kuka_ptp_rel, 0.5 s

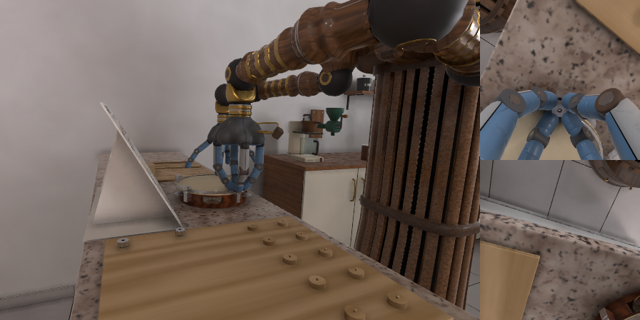R joints 77 87 -100 132 81 -82 -7, 497 -342 910, 1 3 -100, 45 89 4, 195, tips 0 -137 159, 138 0 162, 0 138 162, -138 0 162. L joints 24 91 -97 111 88 -84 -13, 573 -23 937, 0 0 -100, 17 99 0, 14, tips 0 17 179, 18 0 179, -1 -17 179, -16 0 179. Torso joints 292. Base. Camera 863 656 1121, -39 -91 -16, -92 39 3

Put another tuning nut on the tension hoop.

R: PTP_REL {A1 -0.03, A2 0.18, A3 0.07, A4 0.09, A5 0.15, A6 0.05, A7 0.09}
L: PTP_REL {A1 -0.07, A2 0.72, A3 -0.50, A4 -0.06, A5 0.82, A6 0.81, A7 -51.42}
L: GRIP(0.2)
L: SET_middle({middle_x 3.0, middle_y -0.3, middle_z -0.4})
L: SET_ring({ring_x -1.7, ring_y -0.8, ring_z 0.4})
SET_torso({t1 -1.0})
